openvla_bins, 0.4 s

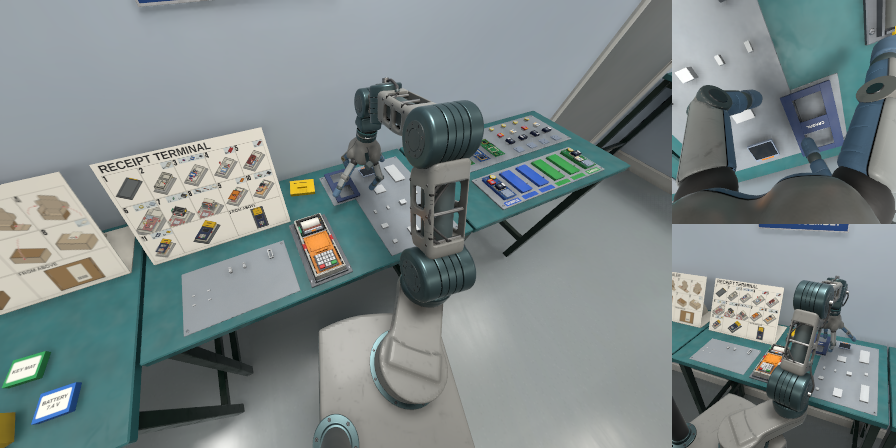R 84 -158 815, -3 60 80, -73 -55 39, 82, tips 0 -51 157, 123 0 138, 0 50 157, -123 0 138. Base. Camera 637, 0 -59 -81

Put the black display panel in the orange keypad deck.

142 97 150 126 150 158 93 128 138 128 128 128 129 128 117 128 128 128 129 128 128 128
